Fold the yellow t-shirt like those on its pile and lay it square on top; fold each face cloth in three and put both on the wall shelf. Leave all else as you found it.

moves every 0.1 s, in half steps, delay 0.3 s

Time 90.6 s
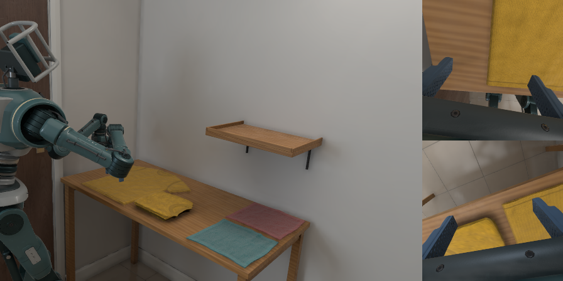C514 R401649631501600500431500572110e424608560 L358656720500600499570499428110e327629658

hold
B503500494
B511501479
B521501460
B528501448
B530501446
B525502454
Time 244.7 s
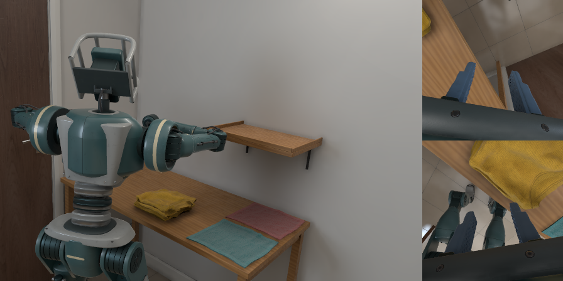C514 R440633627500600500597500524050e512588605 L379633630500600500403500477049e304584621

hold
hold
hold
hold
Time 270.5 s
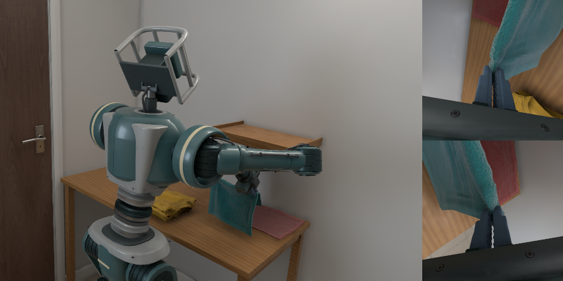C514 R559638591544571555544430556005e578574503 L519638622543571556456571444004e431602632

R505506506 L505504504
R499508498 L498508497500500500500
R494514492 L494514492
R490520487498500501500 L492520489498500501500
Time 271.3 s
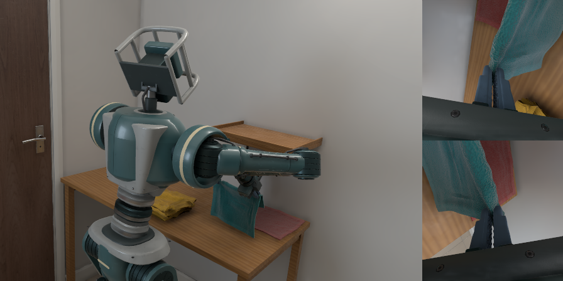C514 R561642592545569556543428555005e578577504 L520642623545569557457572445004e431604631

R479538471495500504500 L477540469494500505500
R477538469494500505500 L477538469494500505500
R477536469494500505500e498510501 L477536469494500505500
R476536468494500505500e498510501 L475536469494500505500
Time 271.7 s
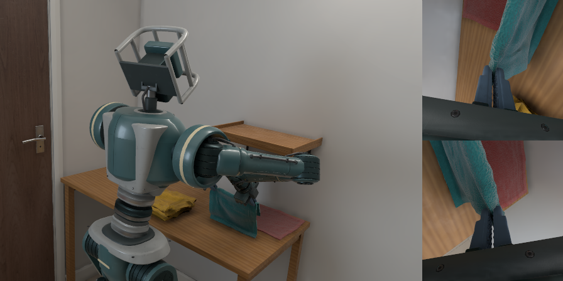C514 R557649587543572554545431557005e578580503 L516649619543572554455569443004e430607630

R477534469494500505500e498518497 L475536469494500505500
R476534468494500505500e496520498 L477536469494500505500
R475536469494500505500 L476536468494500505500
R475536469494500505500 L476534468494500505500
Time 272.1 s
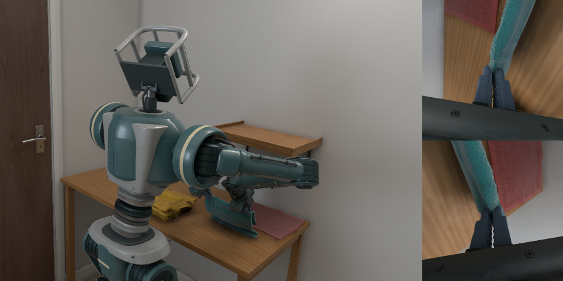C514 R551658580540576551547435560005e578585503 L511658611540576550453564440004e427612628

R476536468492500506500 L476536468492500506500
R476534468492500506500 L476534468492500506500
R476534468492500506500 L475536466492500506500
R475534469492500506500 L475536469492500506500
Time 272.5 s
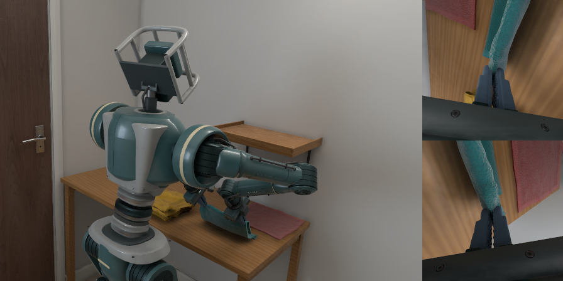C514 R546664574538579548549439563005e577588502 L506664606538580547451561438004e426615626

R475534469492500506500 L475534469492500506500
R475536466492500506500 L475534469492500506500
R475534466492500506500 L475534466492500506500e497514490
R476532468492500506500 L476534468492500506500e498512491
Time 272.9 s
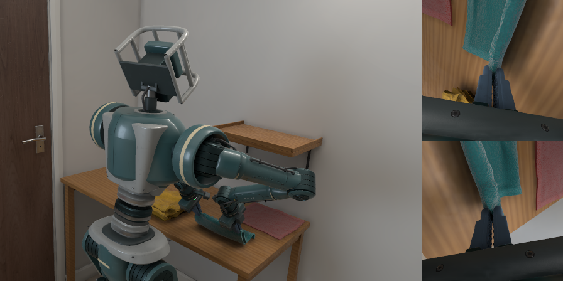C514 R541673566534584542552446566005e576593502 L500673598534584542448554434004e424619623

R477530472492500506500 L477530469492500506500
R481528474492500506500 L481526474492500506500
R485522479494500505500 L483522478494500505500
R486518481496500505500e497506502 L487518482495500504500
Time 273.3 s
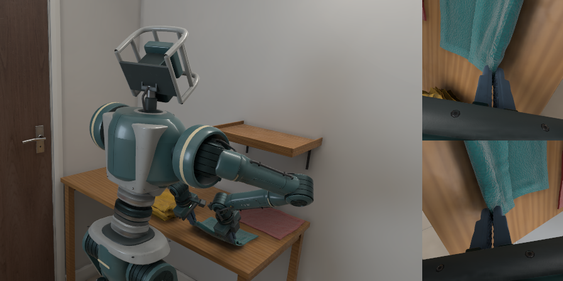C514 R536679560531587538554451569005e575597501 L496679592531587538446549432004e423622622

R489512486498500504500e496502505 L490512487497500502500
R493508490497500502500e498502501 L491510492498500504500
hold
R499502498 L499502498
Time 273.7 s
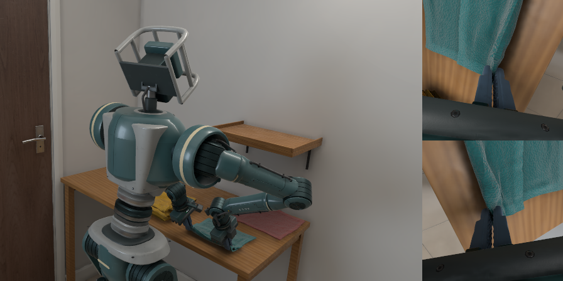C514 R532683556527589535555455570005e574599501 L493683588528589535445545430004e422624620

hold
R500500500
R500500500500500500512 L500500500500500500512
R500496500 L500498500499498498500
R500494500500502500523 L499494498499498498521
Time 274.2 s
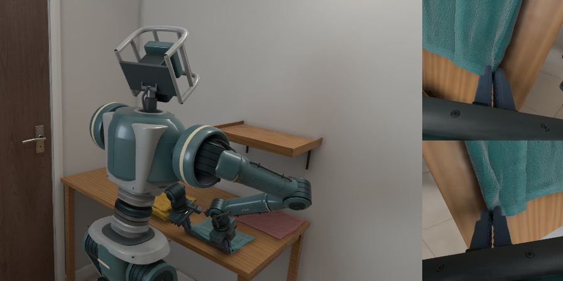C514 R532684555527590534555456571005e574600501 L492684587527590535444544430004e422624619

R499492498 L499492498
R498494497500500500509 L498492497500500500509
R498494497 L498494497
R496492495 L496492495
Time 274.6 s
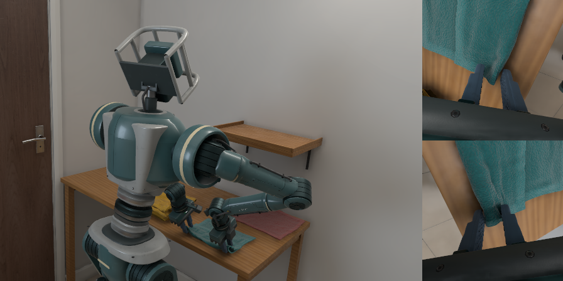C514 R532683555527590534556456570030e574600501 L492683587527590534445544429029e422624619

R496478491498500501500 L492478493497500502500
R493462488495500504500 L488462491494500505500
R499454496490500507500 L496452498490500507500
R506454508489500508500 L506454511489500508500
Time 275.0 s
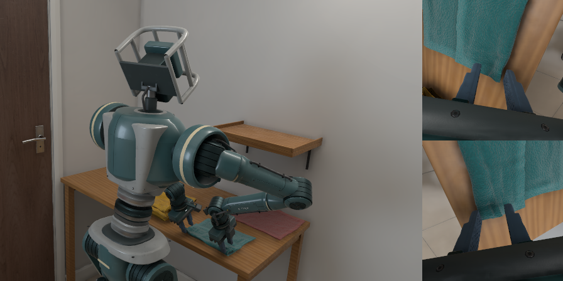C514 R531682554527590534556456571034e574599501 L491682586527590534445544429034e422624619

R514460522487500510500 L514460522488500511500
R517468527487500510500 L517468527488500511500
R521478532487500510500 L523478531487500510500
R522486533488500511500e502468516 L525486534489500508500
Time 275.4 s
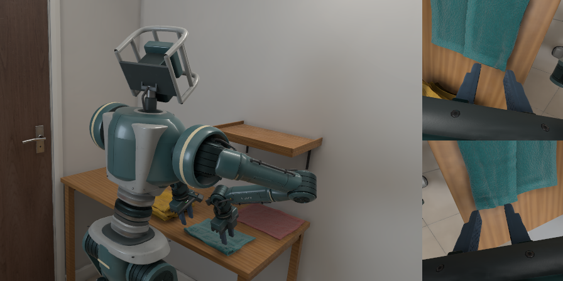C514 R532671555522594527558465573034e577591500 L491671587521594527442534426034e423620623

R526490538490500510500 L529490539489500508500
R531492542489500508500 L531492542489500508500
R531494542489500508500 L531496542489500508500
R532496543490498507500 L532496543490500507500
